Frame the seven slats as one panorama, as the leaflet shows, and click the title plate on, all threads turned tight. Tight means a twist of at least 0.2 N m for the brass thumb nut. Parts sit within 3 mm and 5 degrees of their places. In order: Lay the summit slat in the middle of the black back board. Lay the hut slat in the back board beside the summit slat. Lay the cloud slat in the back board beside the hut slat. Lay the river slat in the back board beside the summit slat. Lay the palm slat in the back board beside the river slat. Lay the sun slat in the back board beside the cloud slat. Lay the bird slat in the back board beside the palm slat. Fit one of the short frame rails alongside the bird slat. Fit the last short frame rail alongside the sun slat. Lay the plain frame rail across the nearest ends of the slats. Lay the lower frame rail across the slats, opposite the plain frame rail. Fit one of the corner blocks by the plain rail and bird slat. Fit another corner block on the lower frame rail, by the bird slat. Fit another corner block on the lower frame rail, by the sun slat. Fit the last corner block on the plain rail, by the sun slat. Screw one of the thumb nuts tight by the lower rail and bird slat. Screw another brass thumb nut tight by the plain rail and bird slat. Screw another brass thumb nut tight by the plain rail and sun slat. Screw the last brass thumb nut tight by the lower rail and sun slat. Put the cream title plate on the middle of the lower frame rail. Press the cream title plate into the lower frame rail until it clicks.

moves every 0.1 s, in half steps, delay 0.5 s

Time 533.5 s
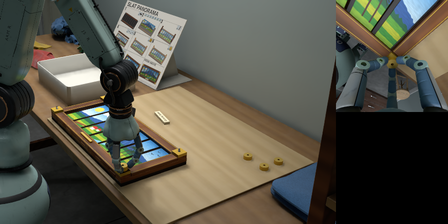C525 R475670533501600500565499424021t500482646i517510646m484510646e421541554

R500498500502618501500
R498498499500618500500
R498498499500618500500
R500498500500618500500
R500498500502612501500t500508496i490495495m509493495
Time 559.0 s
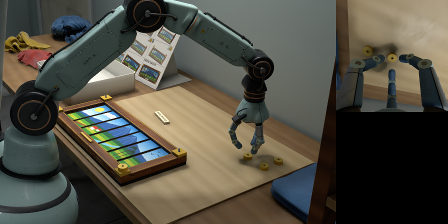C525 R566673567500600500463500593038t500472647i523513646m477513647e488571556

R501532503
R500530500
R500524500
R500516500
hold
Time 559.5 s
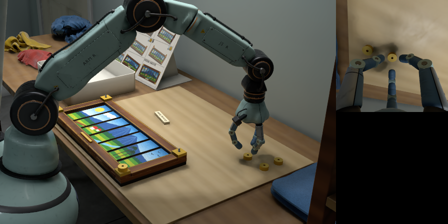C525 R566674567501600500463500593038t500472647i523513646m477513647e489571556

hold
hold
Rm499500500
hold
Rm499501500
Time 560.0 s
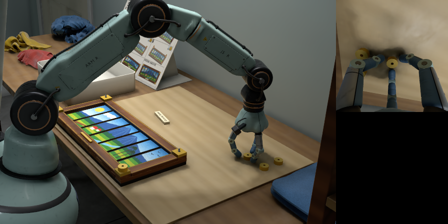C525 R566681568501600500463500593038t500472647i523513646m477513647e491574556

R500502500
hold
Rt500505500i496498500m504498500
hold
Rt500506500i496498500
Rt500506500i496498500m504498500
Rt500506500i496498500m504498500
Rt500506500i496498500m504498500
Rt500506500i496497500m504497500
Rt500501499i501500500m502499500
Rt500504498i495497498m504497498
Rt500507496i491494495m508495495
